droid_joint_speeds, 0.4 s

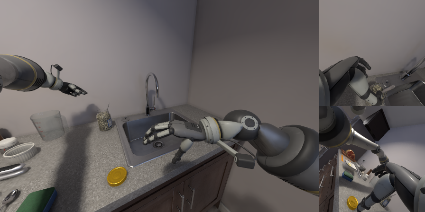R joints 95 34 -61 115 124 -46 -38, 488 87 192, -16 62 -77, -20 74 64, 81, tips 12 -9 104, 17 87 105, 3 87 106, -11 88 102, -24 86 87. L joints -22 136 -23 38 -135 -56 -1, 727 613 253, 50 -64 -58, -71 -69 15, 41, tips 13 -2 98, 13 -76 99, 5 -37 62, -8 -34 55, -18 -32 50. Torso joints 169. Camera 280 28 394, 90 28 -34, 30 -95 0

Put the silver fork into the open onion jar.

[0.00, 0.00, 0.00, 0.00, 0.00, 0.00, 0.00, 0.00, 0.000, 0.000, 0.000, 0.000, 0.000, 0.000, 0.000, 0.000, 0.000, 0.000, 0.000, 0.000, 0.000, 0.000, 0.000, 0.00, -0.03, -0.02, -0.09, -0.01, -0.08, 0.04, 0.48, 0.000, 0.000, 0.000, 0.000, 0.000, 0.000, 0.000, 0.000, 0.000, 0.000, 0.000, 0.000, 0.000, 0.000, 0.000, 0.000]
